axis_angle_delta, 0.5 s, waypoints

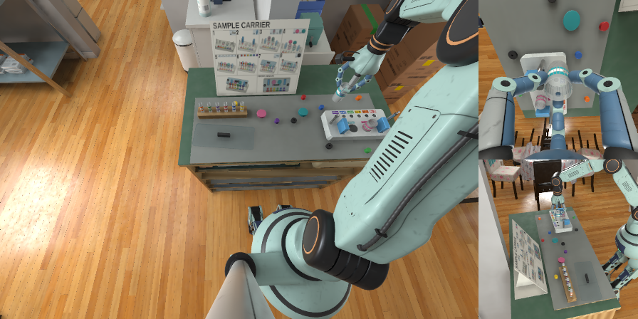R 482 -215 1027, 0 0 -100, 83 -56 0, 34, tips 0 -25 146, 22 12 146, -21 12 146. Base. Camera 29 207 1493, 36 -2 -93, -4 -100 0

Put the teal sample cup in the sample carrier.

position: -6.4 -9.1 -3.0; rotation: -0.03 0.00 -1.00 15.8; gripper: 1.9; thumb: 0.0 1.1 -0.4; index: -1.5 -0.8 -0.7; middle: 1.5 -0.8 -0.7
base: 0.0 0.0 0.0
